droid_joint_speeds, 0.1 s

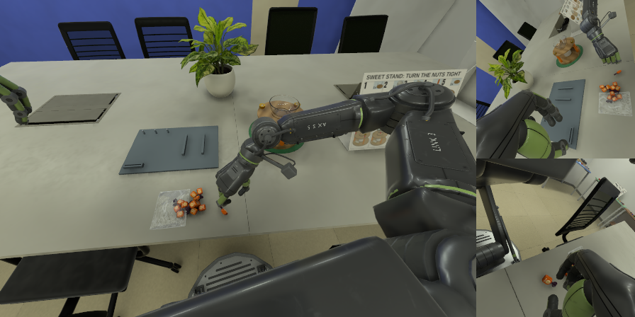R joints 96 46 -106 124 -67 49 135, 300 -64 67, 0 -1 -100, -35 94 0, 15, tips 17 26 106, 17 69 108, 7 44 74, -10 40 66, -21 39 59. L joints 125 68 -91 91 125 -89 -29, 420 317 341, 1 0 -100, -48 88 -1, 29, tips 15 -25 125, 24 -68 125, 7 -69 125, -10 -40 66, -21 -39 59. Torso joints 297. Base. Head -16 50. Camera 92 -16 511, 62 -17 -77, -27 -96 0

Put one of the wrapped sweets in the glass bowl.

[0.00, 0.02, 0.00, 0.00, 0.00, 0.00, -0.02, 0.84, 0.000, 0.000, 0.000, 0.000, 0.000, 0.000, 0.000, 0.000, 0.000, 0.000, 0.000, 0.000, 0.000, 0.000, 0.000, 0.01, -0.01, 0.01, 0.04, 0.00, 0.01, 0.04, 0.70, 0.000, 0.000, 0.000, 0.000, 0.000, 0.000, 0.000, 0.000, 0.000, 0.000, 0.000, 0.000, 0.000, 0.000, 0.000, 0.000, -0.109, 0.059, 0.28, 0.00, 0.00]
